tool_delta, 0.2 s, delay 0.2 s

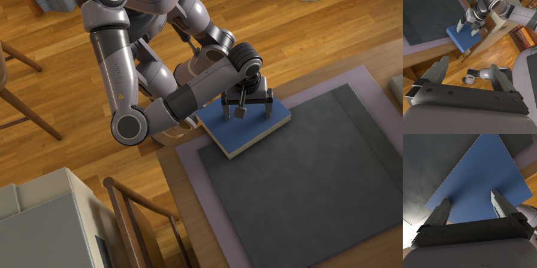R 48 974 497, 5 99 -11, -100 5 1, 94. L 179 791 783, -45 57 -69, -89 -31 32, 94. Camera 1783, -7 91 41, 100 8 0

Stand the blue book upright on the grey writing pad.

R477507510500497515500 L500499501500500500500
